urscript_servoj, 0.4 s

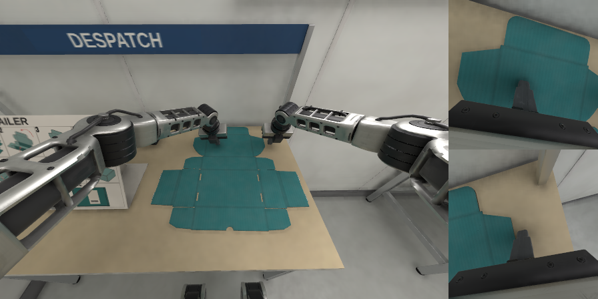R joints 75 31 -93 63 69 -58 42, 620 -226 844, 36 -2 -93, -5 -100 0, 0. L joints 77 2 -102 42 81 -51 42, 630 16 837, 36 -15 -92, -9 -99 12, 0. Torso joints 436. Base. Head -1 46. Camera 118 -2 1311, 70 -2 -71, -3 -100 0
servoj([1.3046, 0.5417, -1.6316, 1.1042, 1.1956, -1.0075, 0.7403]) # right
rq_move(255) # right
servoj([1.3409, 0.0355, -1.7791, 0.7364, 1.4111, -0.8896, 0.7407]) # left
rq_move(255) # left
set_torso([0.436])
set_base([0.000, 0.000, 0.0000])
set_head([-0.0253, 0.7989])

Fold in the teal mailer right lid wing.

servoj([1.2860, 0.4714, -1.6334, 1.0266, 1.1856, -1.0058, 0.7364]) # right
servoj([1.3169, 0.0127, -1.7747, 0.6839, 1.4224, -0.8766, 0.7069]) # left
